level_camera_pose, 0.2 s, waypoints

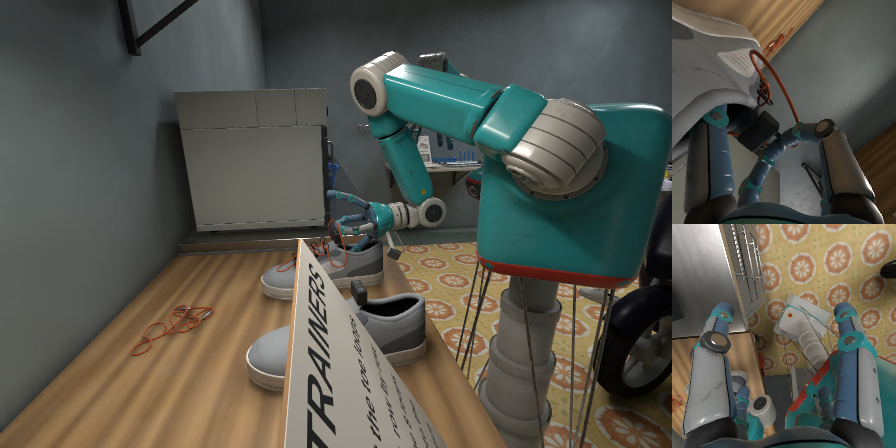R 273 79 1002, 0 100 1, 69 1 -73, 126, tips 0 -73 123, 73 0 123, 0 72 123, -72 0 123. L -6 224 673, -97 10 -22, 22 0 -98, 0, tips 0 5 111, 75 0 122, 0 -7 111, -76 0 121. Base. Camera 364, -1 30 95, 100 3 0
R568520500500600501569501427126t500500500i500500500m500500500r500500500 L499556418403510478522500402000t500500500i500500500m500500500r500500500 B500500500

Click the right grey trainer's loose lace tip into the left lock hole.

Rm500501500 L499557418403510478522500402000t500485486i502500499m500522478r498500499
